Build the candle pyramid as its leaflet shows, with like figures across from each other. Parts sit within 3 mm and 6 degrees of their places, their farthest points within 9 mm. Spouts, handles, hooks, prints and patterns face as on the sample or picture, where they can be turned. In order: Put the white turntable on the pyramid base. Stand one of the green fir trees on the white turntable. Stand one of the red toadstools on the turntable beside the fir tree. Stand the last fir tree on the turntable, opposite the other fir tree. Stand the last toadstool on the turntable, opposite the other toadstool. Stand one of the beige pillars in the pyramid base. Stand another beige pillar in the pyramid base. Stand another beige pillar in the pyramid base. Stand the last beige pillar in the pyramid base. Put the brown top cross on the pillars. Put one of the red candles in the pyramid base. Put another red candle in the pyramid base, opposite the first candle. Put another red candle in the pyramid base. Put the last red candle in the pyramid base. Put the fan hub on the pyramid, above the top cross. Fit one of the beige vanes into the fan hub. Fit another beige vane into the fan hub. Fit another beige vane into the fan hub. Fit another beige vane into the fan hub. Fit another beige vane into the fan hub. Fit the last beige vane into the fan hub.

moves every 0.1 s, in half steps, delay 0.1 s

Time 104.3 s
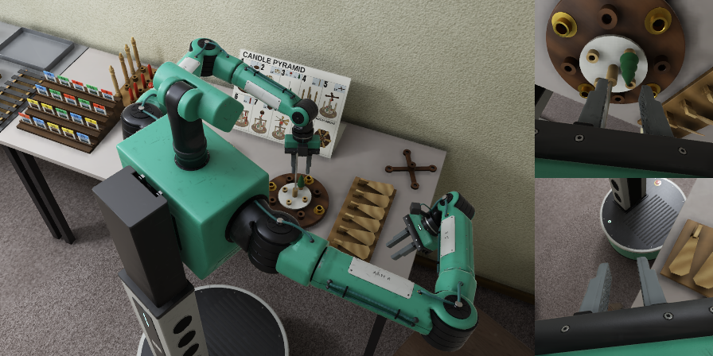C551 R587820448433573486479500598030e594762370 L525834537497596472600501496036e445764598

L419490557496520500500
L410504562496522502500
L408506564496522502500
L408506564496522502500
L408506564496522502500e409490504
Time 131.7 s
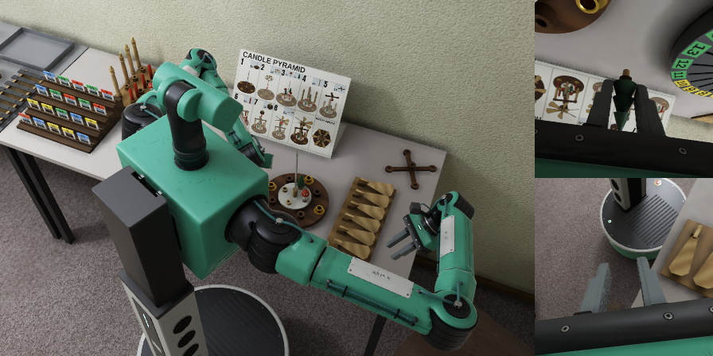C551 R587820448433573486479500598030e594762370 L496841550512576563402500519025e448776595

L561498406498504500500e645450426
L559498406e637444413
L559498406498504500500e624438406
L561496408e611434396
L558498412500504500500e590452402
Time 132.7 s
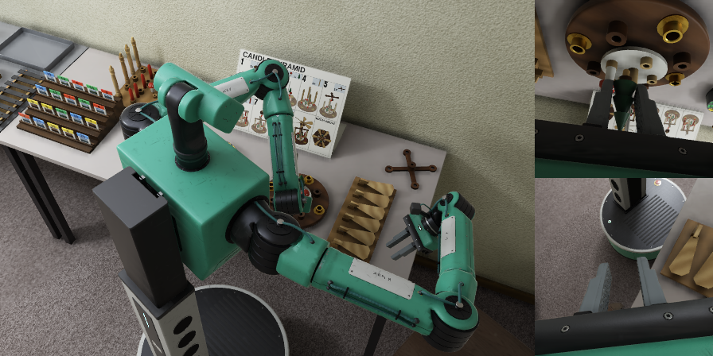C551 R587820448433573486479500598030e594762370 L524841510516577562403500525025e501757557

L472504553500502500500
L480518538
L488526519
L495518506
hold
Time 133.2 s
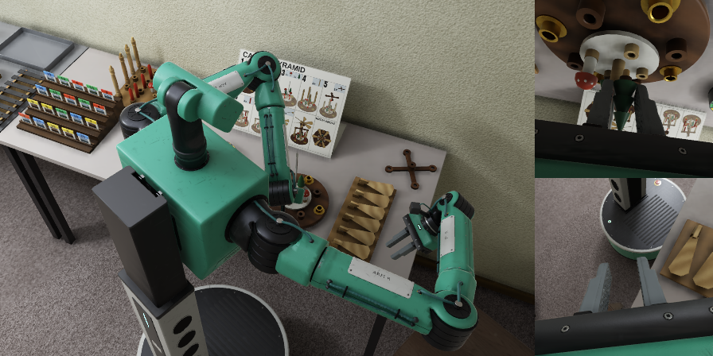C551 R587820448433573486479500598030e594762370 L519844520517577562404500527025e495757565

hold
L496500500
L496500500
L494506497502500498500
L494510495504500496500
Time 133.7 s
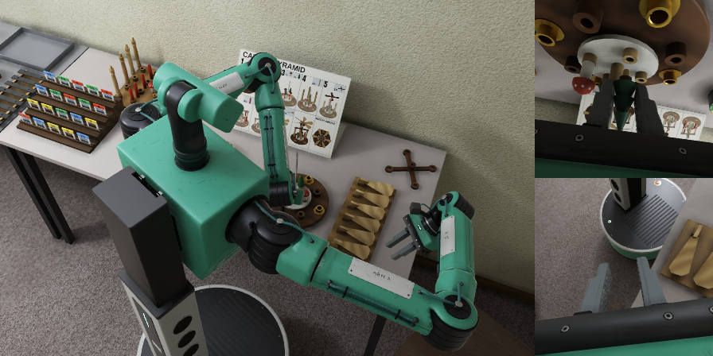C551 R587820448433573486479500598030e594762370 L519846520517576562404500527025e495758564

L494514497504500496500
L496516500
L496518502
L498520502
L498522500
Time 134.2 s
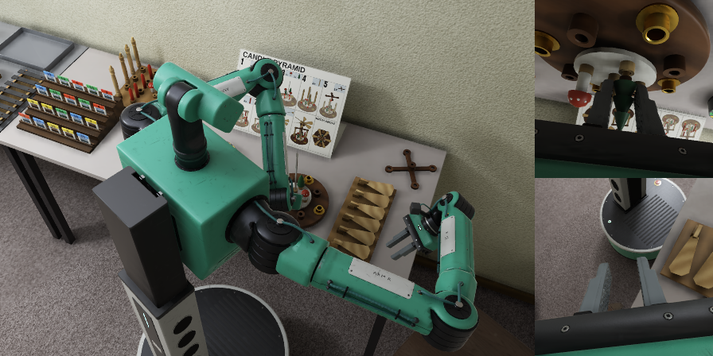C551 R587820448433573486479500598030e594762370 L519850519519574564404501527025e497761562

L498522500
L498512500
L498506500
L498504500
hold
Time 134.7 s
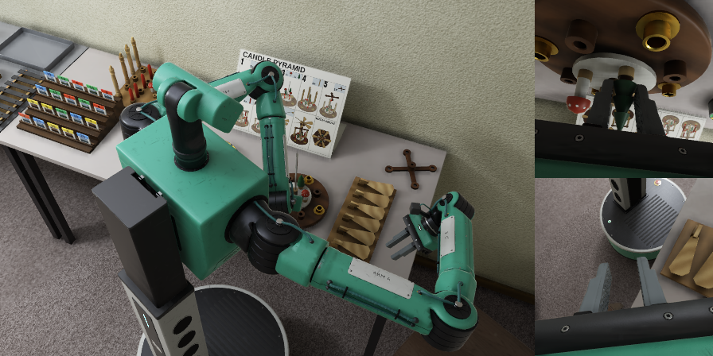C551 R587820448433573486479500598030e594762370 L519851519518574565404501527025e497762562

hold
L498498500500500500500
hold
hold
hold
L496498500500500500511
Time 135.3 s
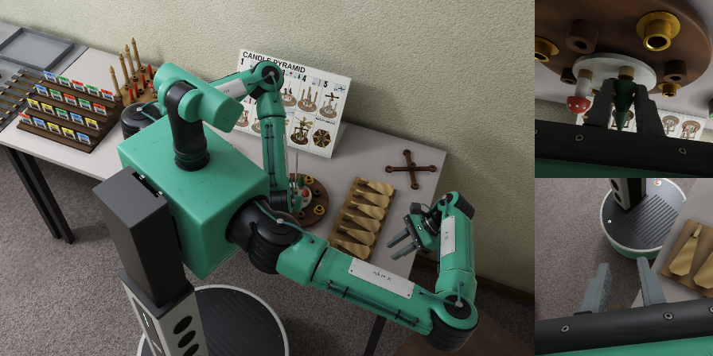C551 R587820448433573486479500598030e594762370 L519851519518574565404501527025e497762562

hold
hold
hold
L498498500
L498484500
L498464500
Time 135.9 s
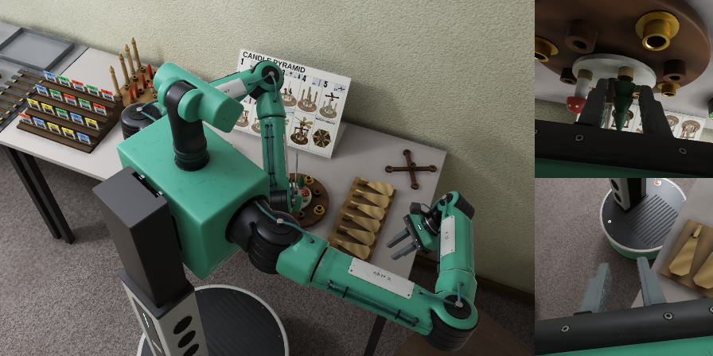C551 R587820448433573486479500598030e594762370 L519851519518574565404500527036e497762562

L498434500
L498408502
L498394502e493398507
L498390502e495372491
L498390498e490366483
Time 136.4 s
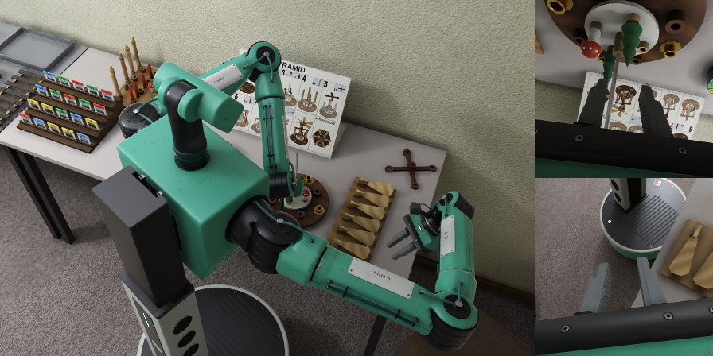C551 R587820448433573486479500598030e594762370 L519826520518574564404501527036e495740563

L498390500500500500500e475388493
L497392506e462386496
L498396516e452394500
L500414532498498500500e439424523
L500440552496498500508
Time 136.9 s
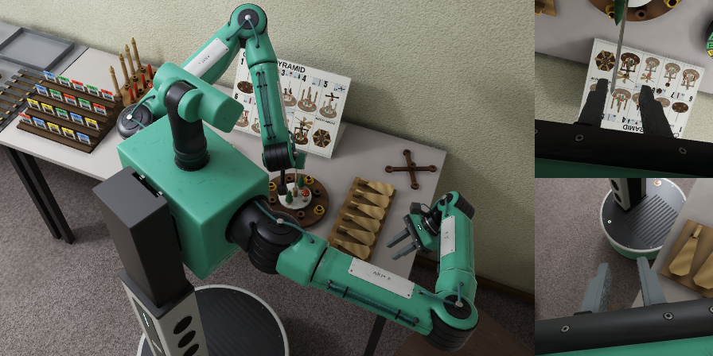C551 R587820448433573486479500598030e594762370 L519801521519574564404501527036e487715562

L503472579496496502500
L505500597494496501500
L500518605494496501500
L490524604494496501500
L474526600494496501500
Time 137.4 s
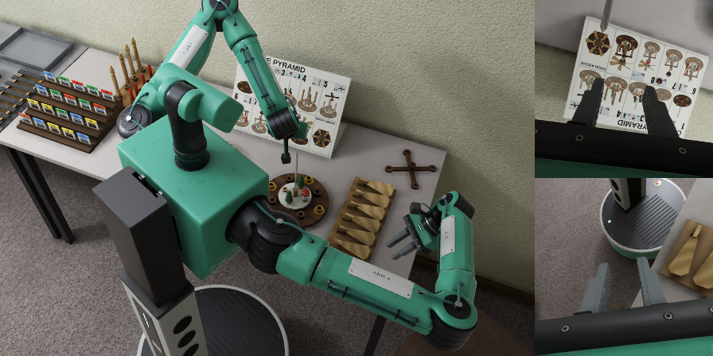C551 R587820448433573486479500598030e594762370 L519799547515579560403501523044e463713581

L459526596494496501500e409520554
L445526590494496501500e404518547
L436526583494496501500e398520545
L429526578494496501500e393524538
L425526574494496501500
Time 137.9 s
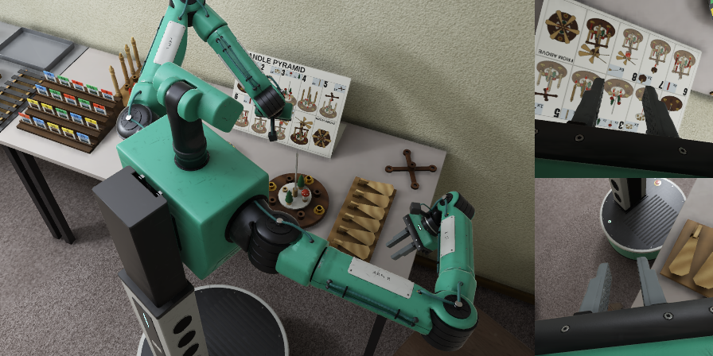C551 R587820448433573486479500598030e594762370 L505806571511583555402501520044e436719594

L420526569494496501500e376550532
L418524565494496501500e368566527
L441516543e408554515
L474504517e465526504
L498498500500500500500e496506502
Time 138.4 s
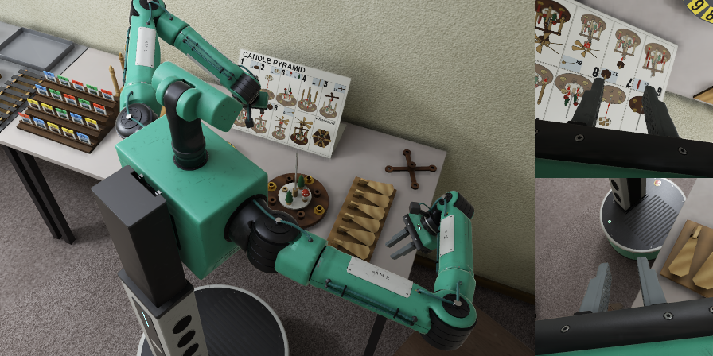C551 R586820448433573486479500598030e594762370 L489811585510585552401501517044e410730600

Le504498500
hold
L494500501
L467508522498498500500e454522501
L436518549496496500500e398550496
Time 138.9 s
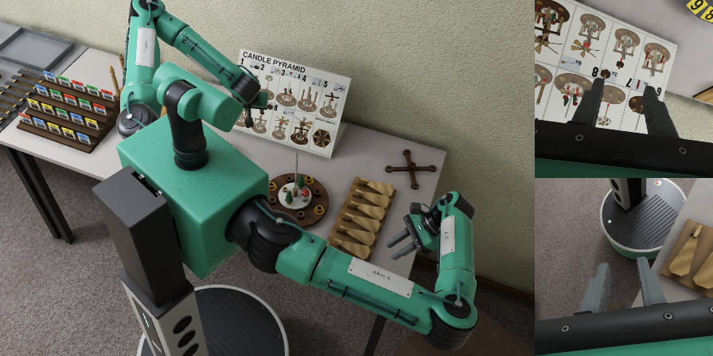C551 R587820448433573486479500598030e594762370 L488812586509585551401500517044e406732600

L414524563494496499500
L410524564494496501500e370558475
L412524562494496501500
L414524563494496501500
L414524563494496501500
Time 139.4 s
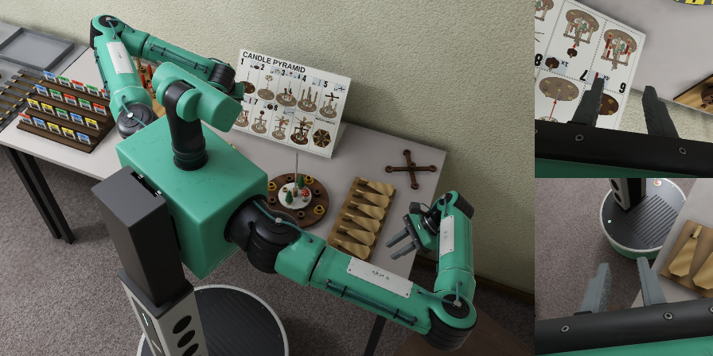C551 R587820448433573486479500598030e594762370 L465819604507589546401501513044e372746592

L414524563494496501500
L414524563494496501500
L414524563494496501500
L412524562494496501500
L412522562494496501500
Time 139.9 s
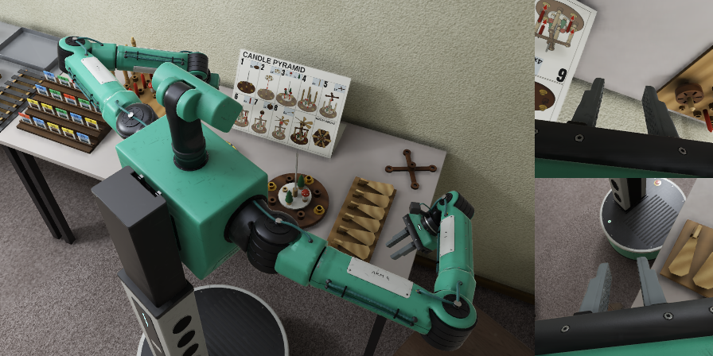C551 R587820448433573486479500598030e594762370 L444825619505591541401500510044e354753581

L414522563494496499500
L414522563496496500500
L414524561496496502500
L414524561494496501500
L416522563494496501500
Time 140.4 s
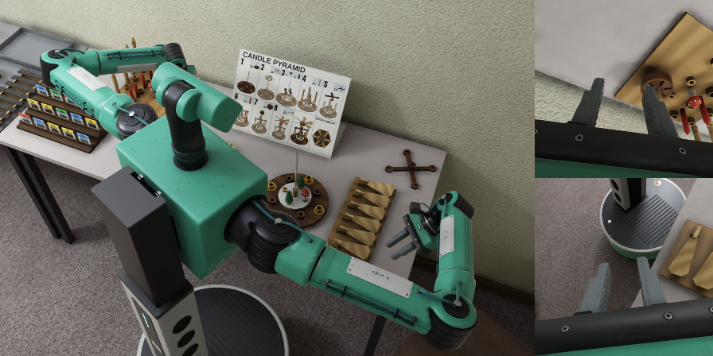C551 R587820448433573486479500598030e594762370 L419833638503594535400501506044e342758569

L414522563494496501500
L414522561494496501500
L416522561494496499500
L416522561496496500500
L416522561496496502500
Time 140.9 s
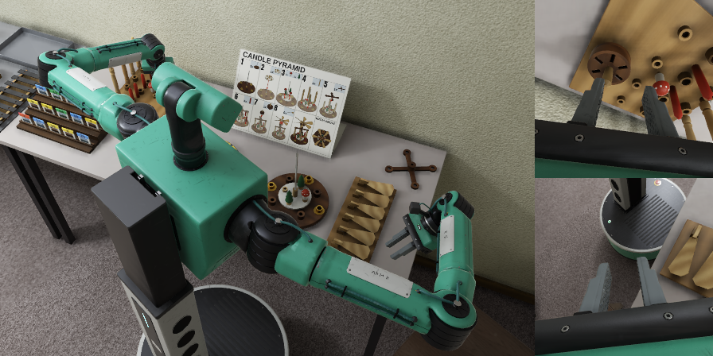C551 R587820448433573486479500598030e594762370 L396840656502596529400501503044e342757569

L428520550496498502500
L447514538496498500500
L469518521
L487524507
L496518500
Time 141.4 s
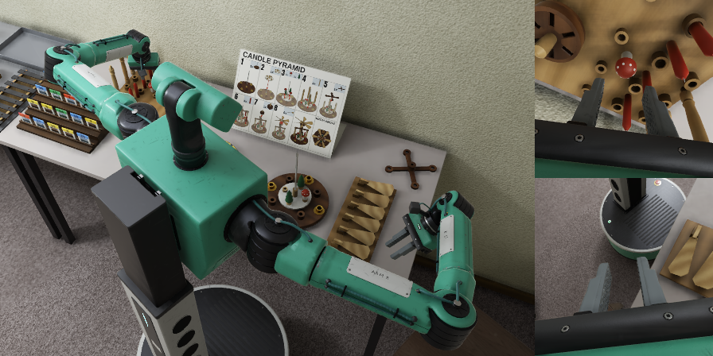C551 R587820448433573486479500598030e594762370 L384846665501597526400501501044e346756573

hold
hold
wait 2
L500498496
L503496494
hold
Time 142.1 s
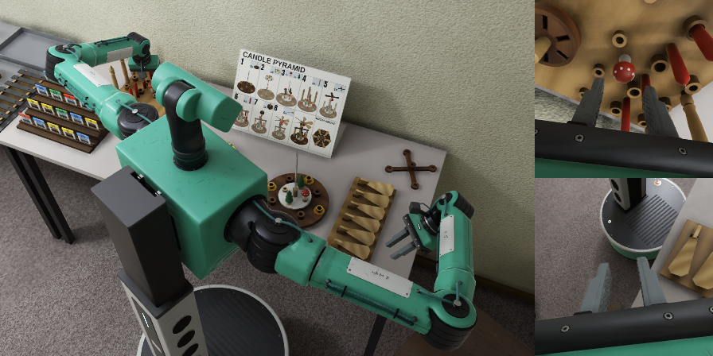C551 R587820448433573486479500598030e594762370 L384847665501597526400501501044e346756573

hold
hold
L500510498
L500522498500500502500
L498530500
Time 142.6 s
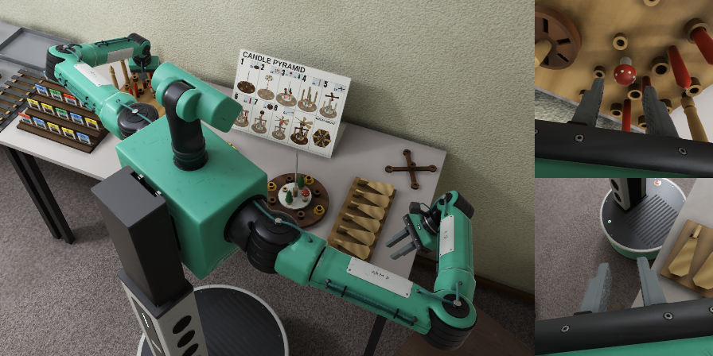C551 R587820448433573486479500598030e594762370 L385849664501597526400501501044e347756574

L498532498
L498526498
L500516498
hold
L500500498
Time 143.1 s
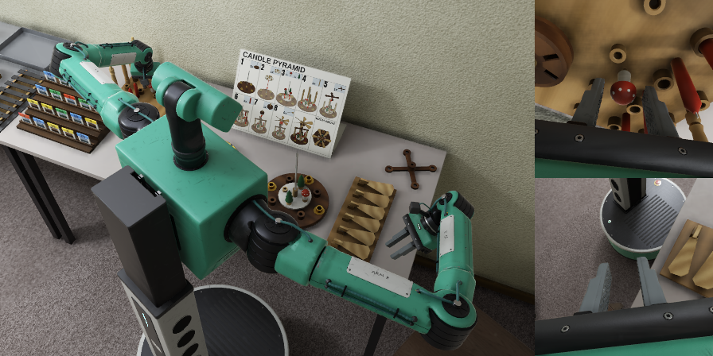C551 R587820448433573486479500598030e594762370 L385856664500597526400500501044e350756577

L498498498500500500460
L498498498500500500460
L500496498500500500464
hold
hold
L500492498
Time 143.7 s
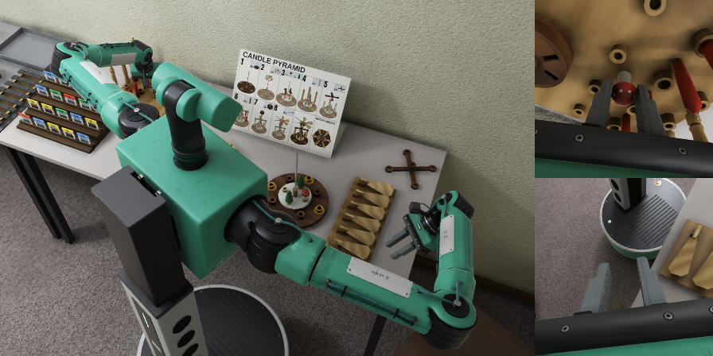C551 R587820448433573486479500598030e594762370 L385856664500597525400500501026e350756577

L500486498
L498480498
L500470496
L505450494
L510434487500504500500
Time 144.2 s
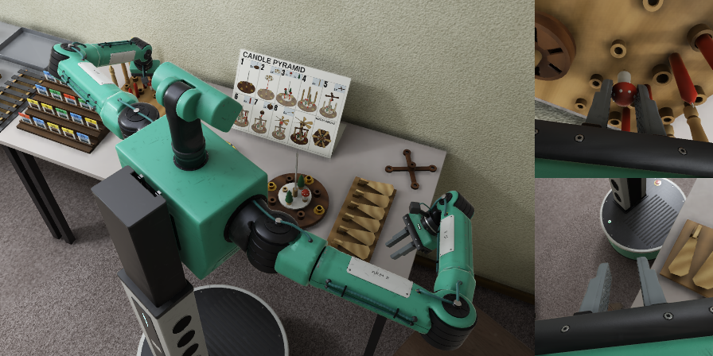C551 R587820448433573486479500598030e594762370 L385850664500597525400500501026e347756574

L528440469500510500500
L546458453500516500500
L564478437500520500500
L575490426500524500500
L578498418500528500500
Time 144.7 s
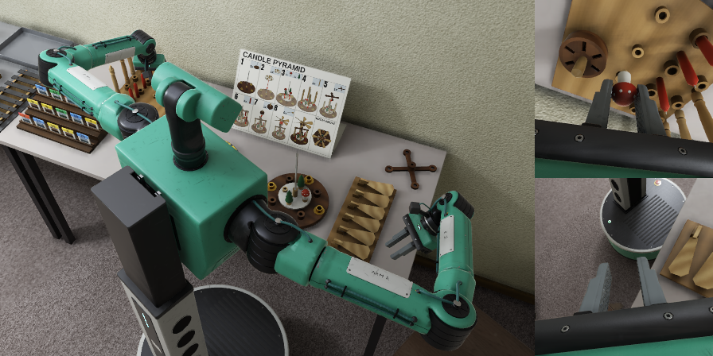C551 R587820448433573486479500598030e594762370 L396839653503597526401499514026e341756568

L580498419498528498500e495502491
L580498419498526498500e498504498
L580498421498526498500e504502504
L578500420500528500500e509500509
L578498418500528500500e512498516
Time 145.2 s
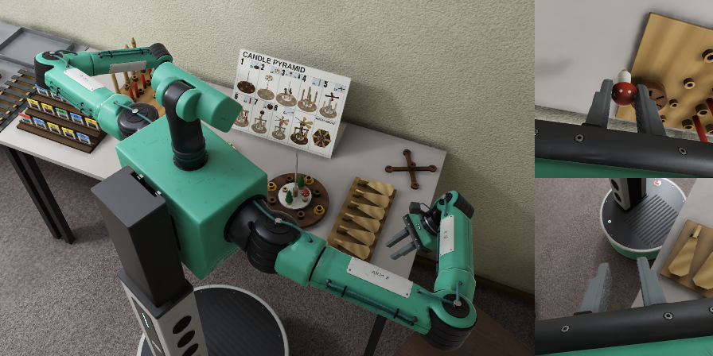C551 R587820448433573486479500598030e594762370 L418839632510597524408500538026e341756567

L580496419498528500500e518498520
L578498418498528500500
L578498420500526498500
L578498420500526498500
L578498420498528500500
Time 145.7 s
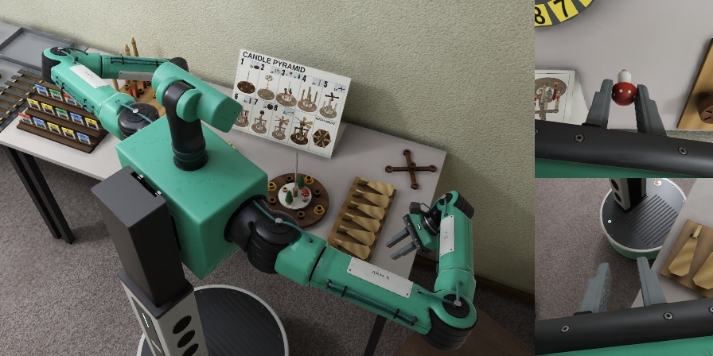C551 R587820448433573486479500598030e594762370 L439839610516597521420500560026e347756574

L578498418498528500500
L578498418500526500500
L578498420500526500500e570496556
L578498418498528500500e580494556
L578496420500528498500e587494552
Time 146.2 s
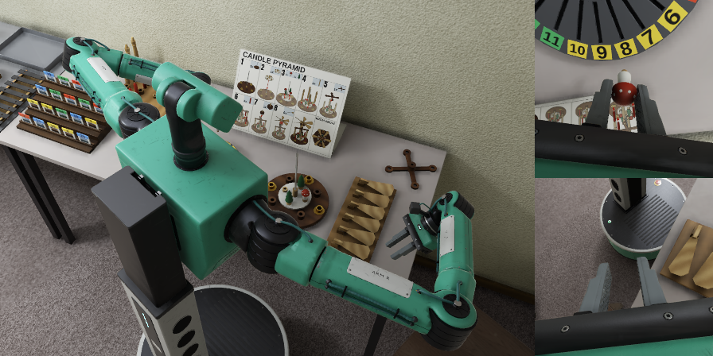C551 R587820448433573486479500598030e594762370 L458839591519597517436499577026e359755584

L578498418500526498500
L578498418498526500500
L576498418498528500500
L576498420500528498500
L578498420500526498500e625500531
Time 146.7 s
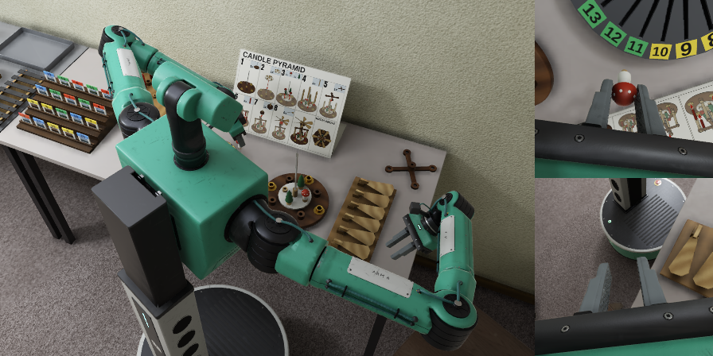C551 R587820448433573486479500598030e594762370 L481839567523597510460500592026e392756599

L578498420500526500500e630502523
L576496420500528500500e627504513
L576498418498528500500
L576498418498526498500
L573498422500526498500
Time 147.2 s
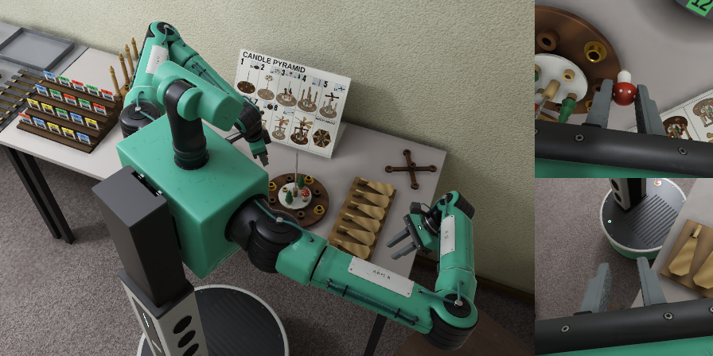C551 R587820448433573486479500598030e594761370 L503839546525597504484500599026e426757602

L562500433500522498500
L548504447500518500500
L526516469498512500500
L510524487
L500520498
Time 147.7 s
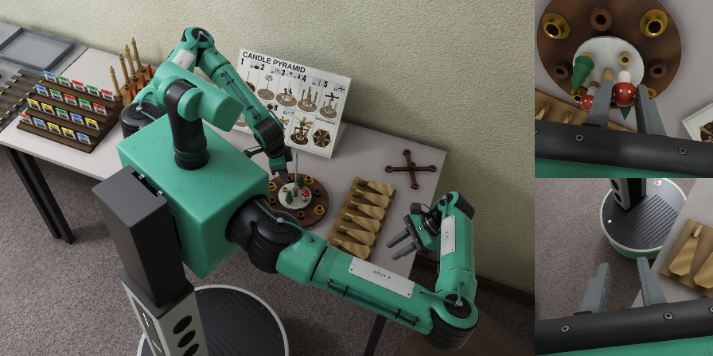C551 R587820448433573486479500598030e594761370 L516841532525597500501500600026e444760599

hold
hold
hold
hold
L496498500
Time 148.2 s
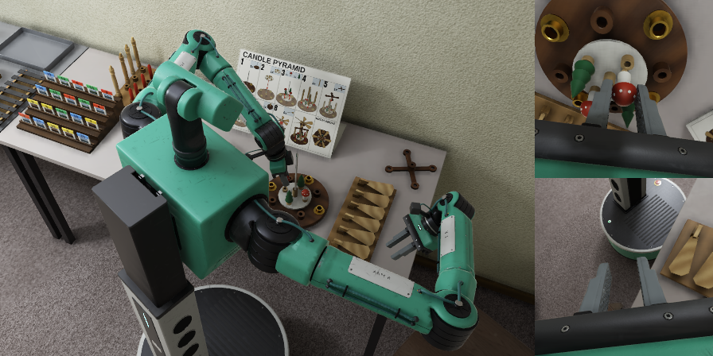C551 R587820448433573486479500598030e594761370 L516843531526597499501500600026e444761598

L494500501
hold
hold
hold
L496506502500500498500
L496514504498500496500
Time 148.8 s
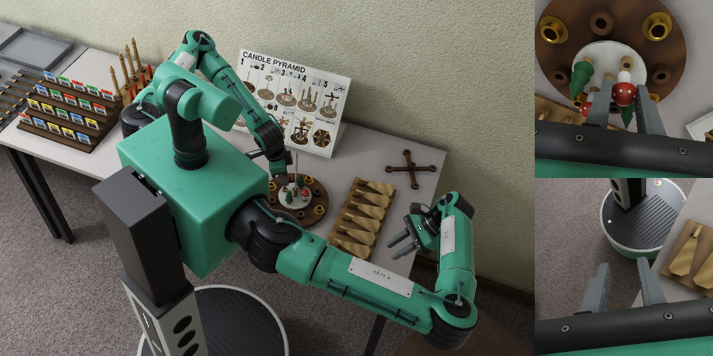C551 R587820448433573486479500598030e594761370 L516843532526597499501500600026e444761599

L496516502
L498516500
L500518500
L498518500
L496520500
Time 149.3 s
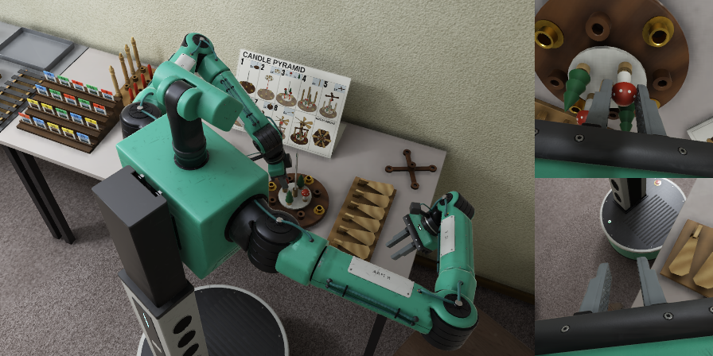C551 R587820448433573486479500598030e594761370 L516847532527596499501501600026e443764598

L496524500
L498514502500500500500
L496506502
hold
hold
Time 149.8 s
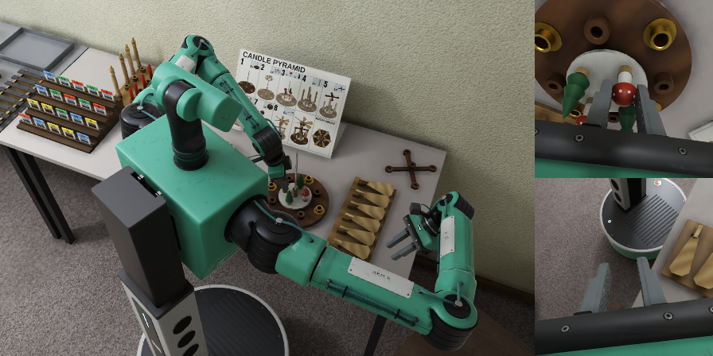C551 R587820448433573486479500598030e594761370 L516849532528596499501501600026e443766598

hold
L498498500500500500500
hold
hold
hold
L496498500500500500510
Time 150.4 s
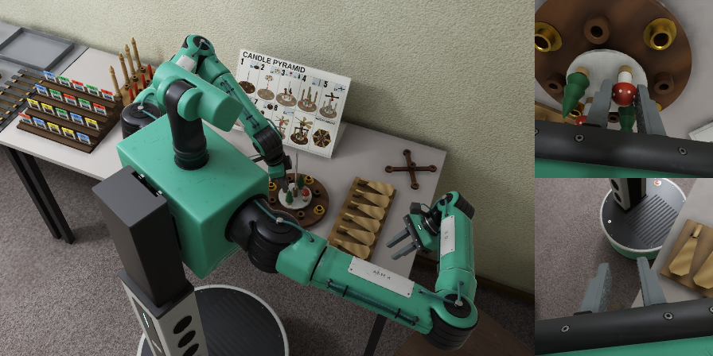C551 R587820448433573486479500598030e594761370 L516849532528596498501501600026e443766598

hold
hold
hold
hold
L498484502
L496464502
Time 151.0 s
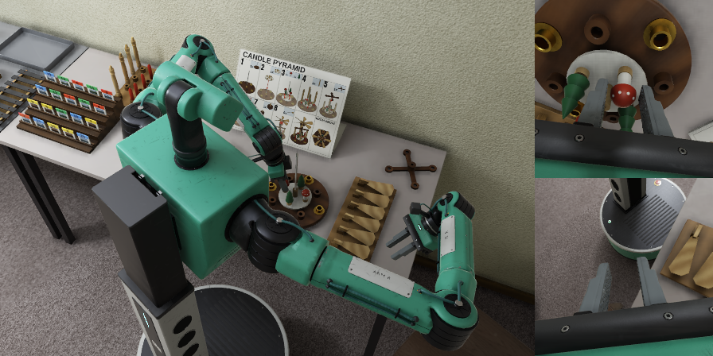C551 R587820448433573486479500598030e594761370 L516849532528596498501501600036e443766598

L487456511500496500500
L473460521500490500500
L451472541500480502500
L430482562502470504500
L419486575500464504500
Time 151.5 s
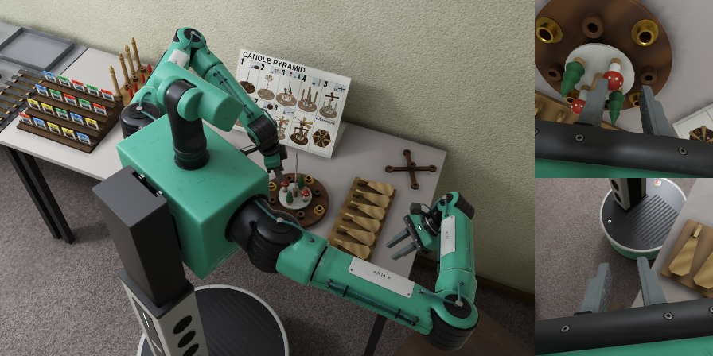C551 R587820448433573486479500598030e594761370 L508840538527596502490501600036e429759602

L415486575500464504500
L413486574500464504500
L415486577499464506500
L415486577499464506500
L413486574500464504500
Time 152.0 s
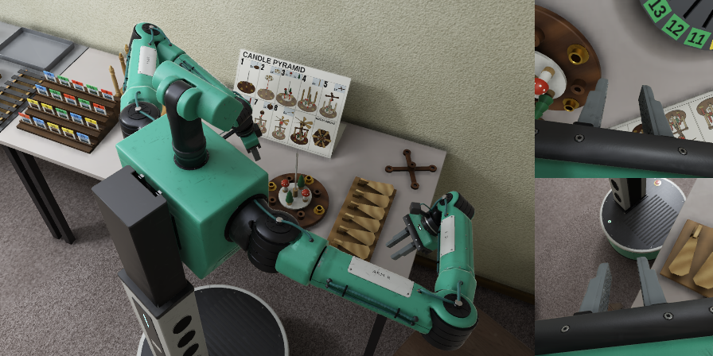C551 R587820448433573486479500598030e594761370 L486836559521597509458501591036e395756600

L413486576498462504500e385486465
L415486577498462504500
L415486575498464504500
L415486575497464506500
L413484574497464506500
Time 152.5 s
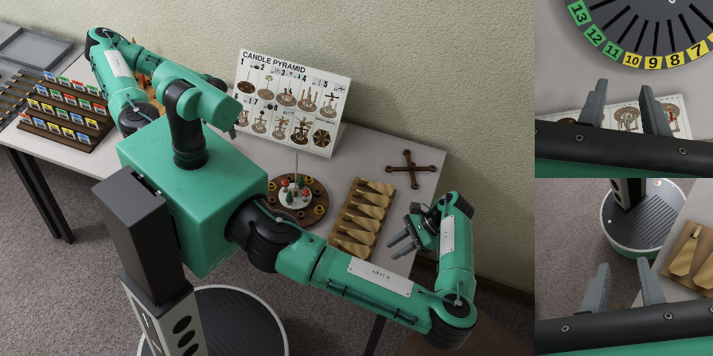C551 R587820448433573486479500598030e594761370 L465833578515598512432501573036e370754591

L415484575498464504500
L415486573498462502500
L413486572498462504500
L413486572498464504500
L413484571498464504500
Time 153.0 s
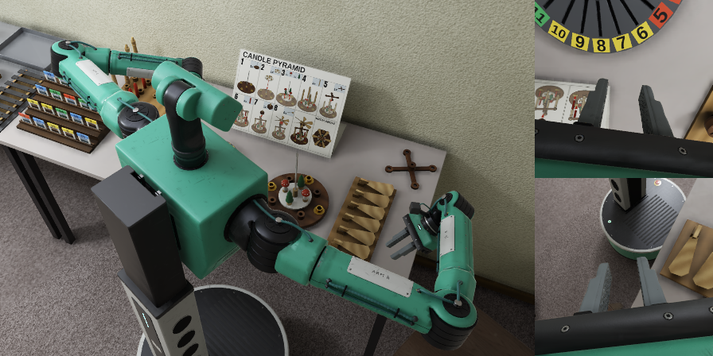C551 R587820448433573486479500598030e594761370 L440829600507599513409501542036e346755573

L412484568498464502500e463508455
L410484566496464502500e468512462
L408486564496462502500e474512467
L406486562496462502500
L406484562498464502500
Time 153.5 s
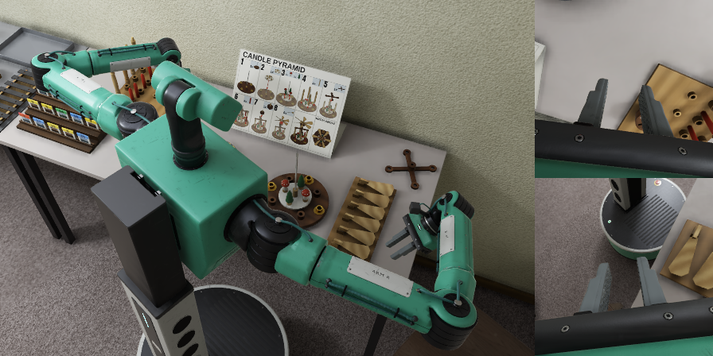C551 R587820448433573486479500598030e594761370 L416825618502599510400501509036e337757562

L407484560498464502500
L407484558496464502500
L403486553496462500500e493506489
L403486553498462500500e495510491
L403484551498464500500e500506500
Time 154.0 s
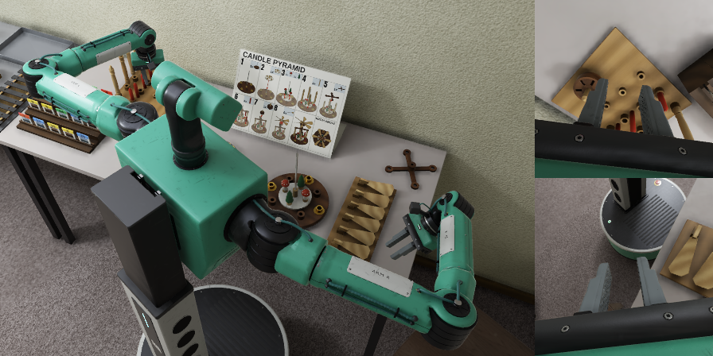C551 R587820448433573486479500598030e594761370 L391822634499600506403501475036e334758558

L403484553496464500500e504502504
L401484551496464500500
L403484551498464500500
L404484549498464500500
L416486545498468500500
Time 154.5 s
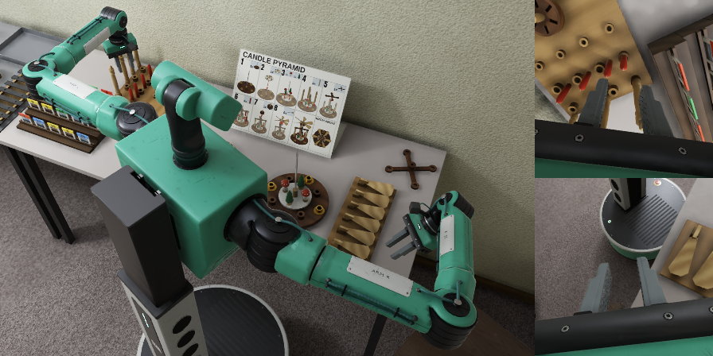C551 R587820448433573486479500598030e594761370 L364818649499600502417500444036e335757560

L429490538498474500500
L455504525500482500500
L479518512
L494516501
L498504498500500500500
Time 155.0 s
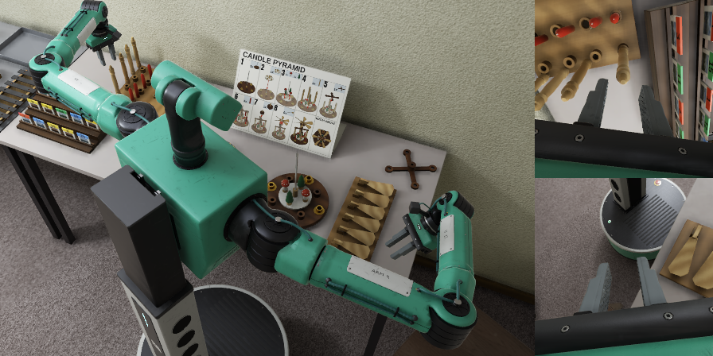C551 R587820448433573486479500598030e594761370 L351819656500600500428500430036e338756564

hold
hold
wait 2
L500498496
L503496494
hold
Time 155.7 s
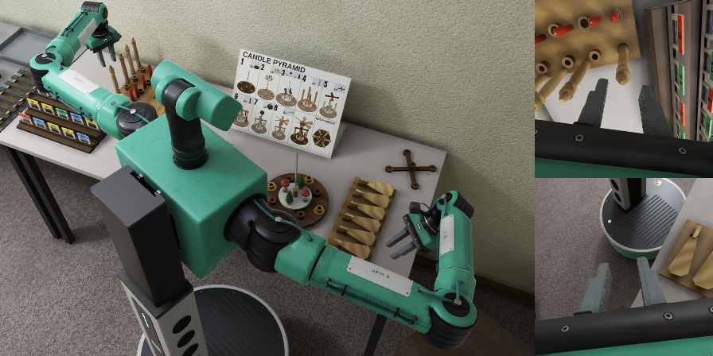C551 R587820448433573486479500598030e594761370 L351820656500600500428500430036e338756564

hold
L502500498
L502516498
L502534498
L500548498
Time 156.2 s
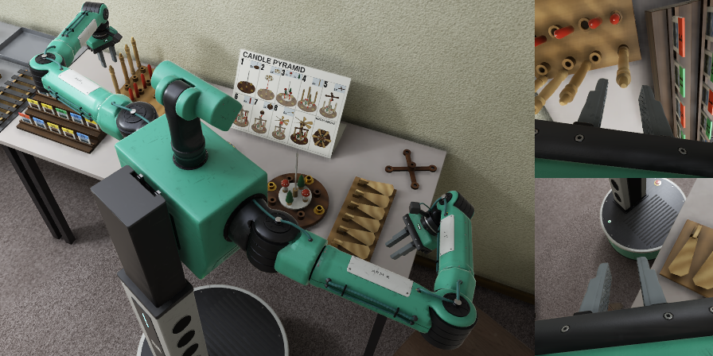C551 R587820448433573486479500598030e594761370 L352821656500600500428500430036e338756564

L500552498e509508509
L498542498e506504505
L500524498502498500500e505498509
Le504502504
L500500498
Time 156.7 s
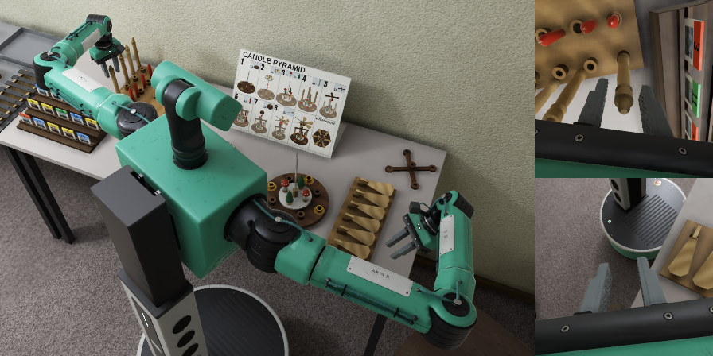C551 R587820448433573486479500598030e594761370 L352833656500600500429500430036e340756566

hold
L498498496500500500464
hold
hold
hold
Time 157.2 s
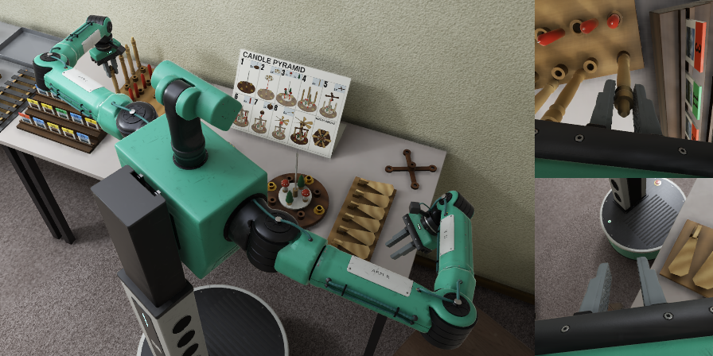C551 R587820448433573486479500598030e594761370 L352833656500600500429500430018e340757566

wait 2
L500492498
L500484498
L500472498500502500500
L500458498
L502438496
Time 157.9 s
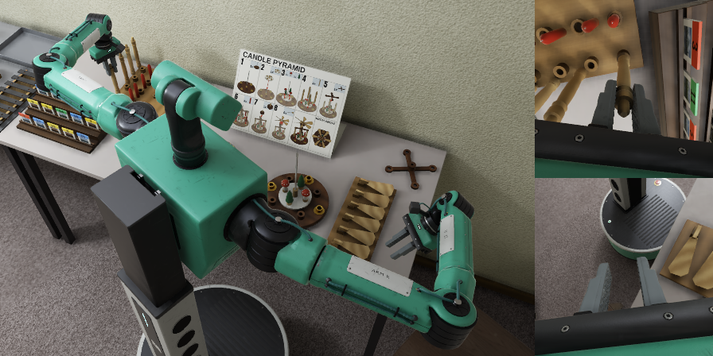C551 R587820448433573486479500598030e594761370 L352830656500600500429500430018e339757566

L509420493
L524418483
L544428471
L566452455
L581474445
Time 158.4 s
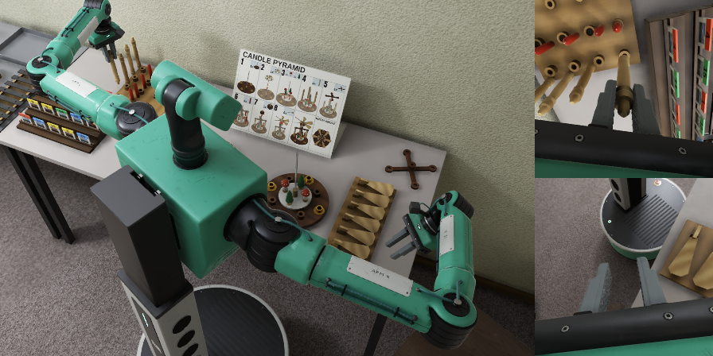C551 R587820448433573486479500598030e594761370 L357812653500600500428500430018e337757562

L589492440e490508485
L594502438e493510489
L594506436e495506491
L594506436
L594506436
